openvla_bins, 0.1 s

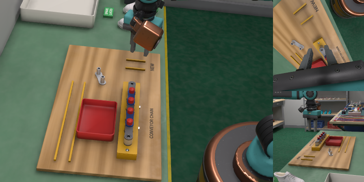R 10 -130 1435, -10 76 64, 93 30 -22, 34. Camera 972, 10 -77 -63

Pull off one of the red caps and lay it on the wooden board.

128 142 116 129 116 120 78
